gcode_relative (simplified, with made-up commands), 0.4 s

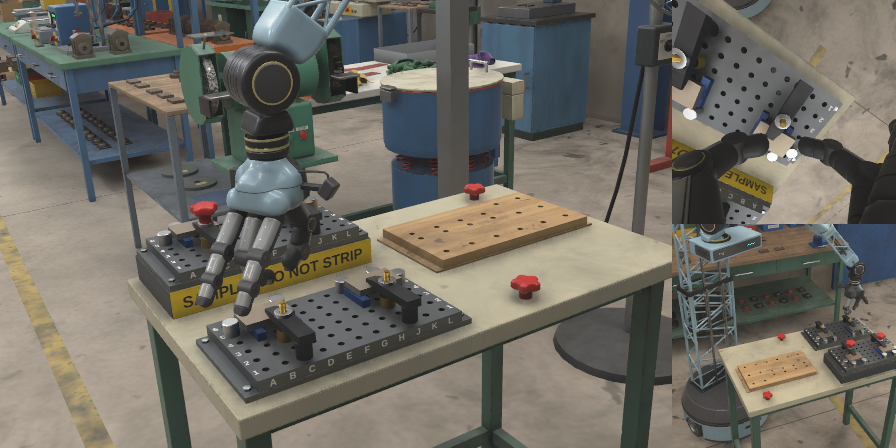R 674 467 129, 0 0 -100, -15 99 0, 32, tips 0 -29 158, 30 124 157, 0 26 159, -30 125 157. Camera -29 1169 570, 60 -72 -35, -78 -63 -6

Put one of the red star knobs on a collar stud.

G91 G1 X0.0 Y0.0 Z0.0 A0.0 B0.0 C0.0 S128.8
M100 (thumb) 0.0 -53.6 20.7
M100 (middle) 0.0 56.2 19.9
